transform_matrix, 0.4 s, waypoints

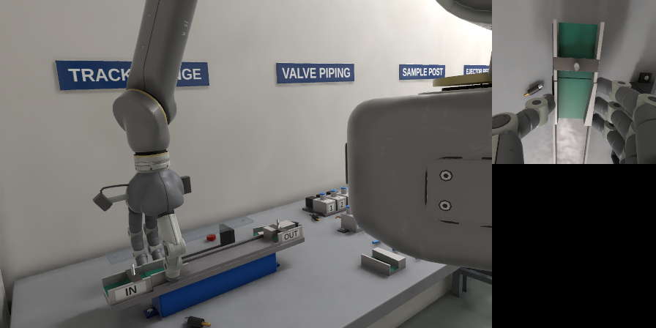R 551 -63 89, 0 -1 -100, 90 -44 0, 50, tips 0 -37 175, 30 37 178, 0 37 178, -30 36 178. Base. Camera 111 346 361, 51 -84 -17, -86 -51 -7
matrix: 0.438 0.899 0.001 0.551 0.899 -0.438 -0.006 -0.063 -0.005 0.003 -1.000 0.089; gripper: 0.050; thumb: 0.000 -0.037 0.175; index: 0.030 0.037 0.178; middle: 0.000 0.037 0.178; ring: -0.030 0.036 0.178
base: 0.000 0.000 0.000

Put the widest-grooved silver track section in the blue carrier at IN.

matrix: 0.437 0.899 -0.002 0.551 0.899 -0.437 0.001 -0.061 0.000 -0.003 -1.000 0.087; gripper: 0.058; thumb: 0.000 -0.042 0.176; index: 0.030 0.040 0.178; middle: 0.000 0.041 0.178; ring: -0.030 0.040 0.178
